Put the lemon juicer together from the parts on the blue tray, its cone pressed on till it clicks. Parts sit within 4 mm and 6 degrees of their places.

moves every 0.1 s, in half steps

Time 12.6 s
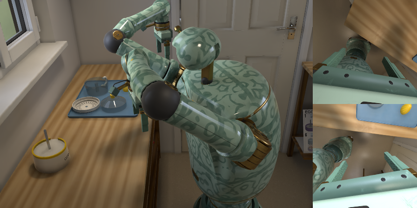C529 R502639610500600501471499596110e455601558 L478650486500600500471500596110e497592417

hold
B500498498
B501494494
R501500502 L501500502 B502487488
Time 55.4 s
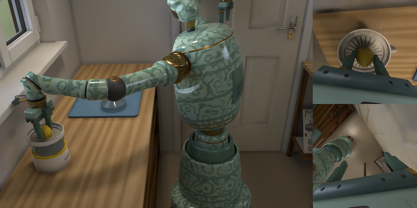C529 R598639737500600500547500588110e528601733 L383677512500600500534500594050e454634520

L499532498
hold
hold
L500520500
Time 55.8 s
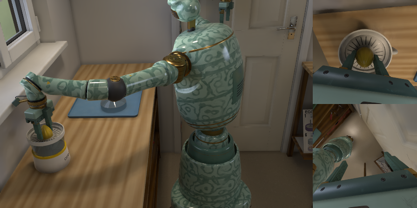C529 R598639737500600500547500588110e528601733 L383678512500600500534501594050e454634519

L500510500
L500502500
L500494500
hold
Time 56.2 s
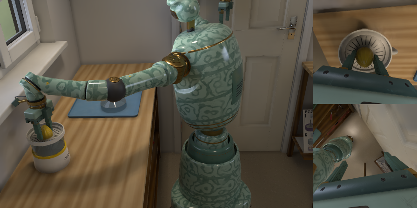C529 R598639737501600500547499588110e528601733 L383678512501600500534500594050e454634519

hold
hold
L500492500502500501518
hold
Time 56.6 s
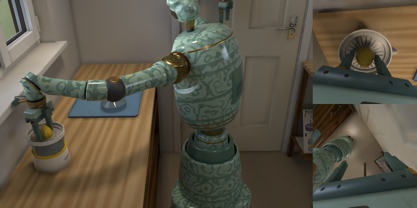C529 R598638737501600500547499588110e528601733 L383677512500600500534500594068e454634519

hold
hold
hold
L500500500
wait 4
L502500501
hold
L500500500
L500500500
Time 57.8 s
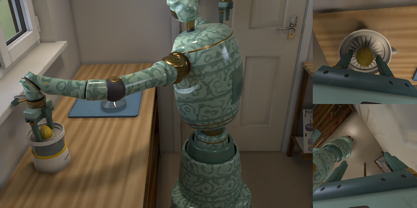C529 R598639737501600500547499588110e528601733 L383677512500600500534499594068e454634520

hold
L502496501
L502476501
L500452500
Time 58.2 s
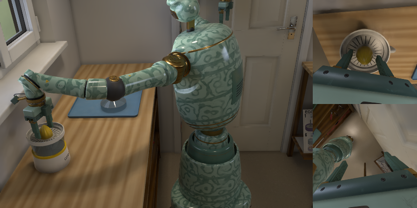C529 R598639737501600500547499588110e528601733 L383674512500600501534499594068e453634520

L501428502
L504418507
L511432520
L519456536
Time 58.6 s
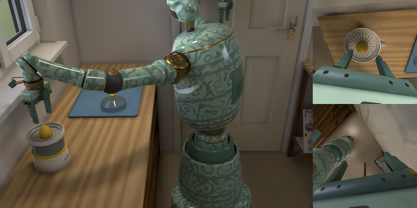C529 R598639737501600500547499588110e528601733 L385658517500600500534500594068e453628522

L528486556
L537508575499500498480
L544522587
L545528591
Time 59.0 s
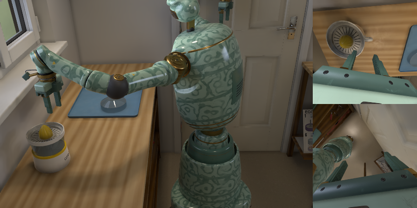C529 R598639737501600500547499588110e528601733 L392660532500600499534501594048e457630517

L545530591502502499500
L545530591
L547530592502500499500
L547530594
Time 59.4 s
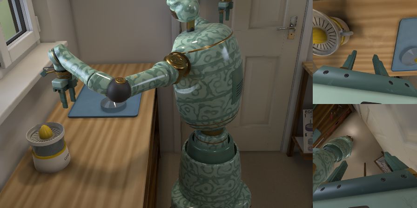C529 R598639737501600500547499588110e528601733 L401667552500600499535501594048e459633515

L545530593
L545530593
L545530591e483494516
L547530592502502499500e477488523
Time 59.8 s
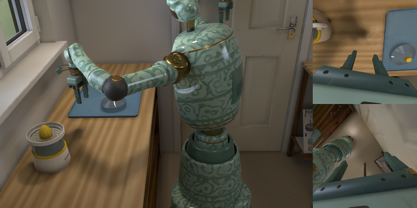C529 R598639737501600500547499588110e528601733 L411673572500600499535501594048e456632517

L547530592
L545530593
L545530593
L545528591
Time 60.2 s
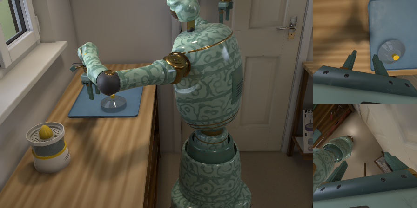C529 R598639737501600500547499588110e528601733 L420679592500600499535501594048e449630525

L547530592
L547530592
L543528591
L541526584502502499500
